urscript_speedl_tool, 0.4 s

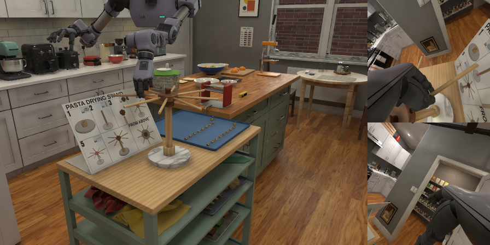R -596 141 1495, -3 78 -62, -24 -61 -75, 96, tips 15 -12 123, 26 105 124, 5 106 125, -16 106 122, -40 102 103. L -174 299 1171, 2 97 23, 13 -23 96, 5, tips 15 -36 124, 21 -56 126, 5 -56 125, -12 -42 56, -28 -40 52. Base. Camera 592, 0 34 94, 100 0 0

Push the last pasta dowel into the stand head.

speedl(in_tool([0.000, 0.000, 0.000, 0.00, 0.00, 0.00]), a=5) # right
rq_move(0) # right
set_thumb([0.000, 0.000, 0.000]) # right
set_index([0.000, 0.000, 0.000]) # right
set_middle([0.000, 0.000, 0.000]) # right
set_ring([0.000, 0.000, 0.000]) # right
set_little([0.000, 0.000, 0.000]) # right
speedl(in_tool([-0.001, 0.001, 0.003, 0.00, 0.00, 0.00]), a=5) # left
rq_move(255) # left
set_thumb([0.000, 0.000, 0.000]) # left
set_index([0.000, 0.000, 0.000]) # left
set_middle([0.000, 0.000, 0.000]) # left
set_ring([0.000, 0.000, 0.000]) # left
set_little([0.000, 0.000, 0.000]) # left
set_base([0.000, 0.000, 0.000])
